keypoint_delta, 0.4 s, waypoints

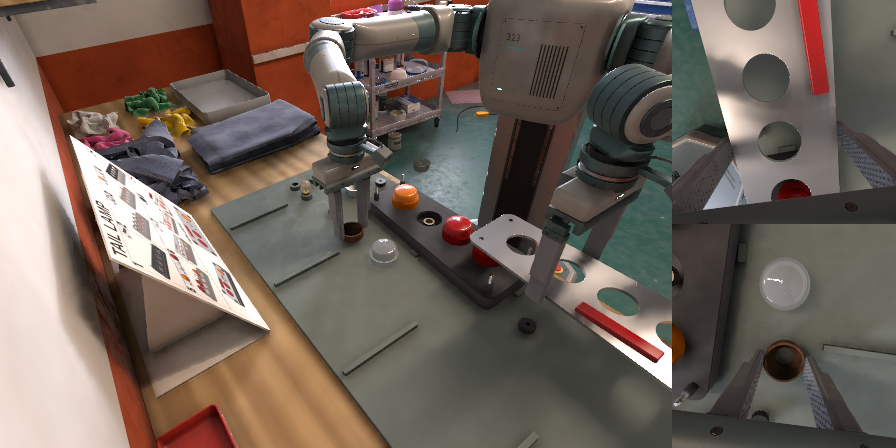R -3 505 626, 0 100 0, -82 0 -57, 50. L 313 440 410, 0 100 0, -85 0 -53, 122. Base. Camera 546, -4 62 78, 100 7 0

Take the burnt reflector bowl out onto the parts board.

R500501500515499512484499488 L500500500509499506492499495
